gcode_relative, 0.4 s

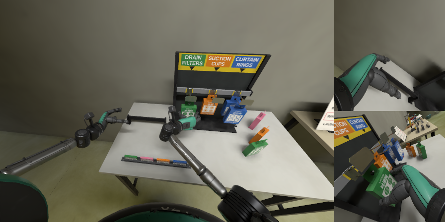R 555 -71 196, 93 -3 -36, -3 -100 1, 83, tips 15 -3 125, 22 98 127, 6 92 126, -9 40 59, -21 40 53. L 509 309 188, 60 -71 -38, -76 -65 1, 96, tips 15 12 123, 24 -105 125, 6 -107 125, -10 -40 66, -21 -39 59. Base. Head 6 43. Camera 86 8 653, 72 7 -69, 10 -100 0

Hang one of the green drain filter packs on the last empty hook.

T1 G91 G1 X48.7 Y-0.8 Z-2.7 A0.0 B0.0 C0.0 S68.5
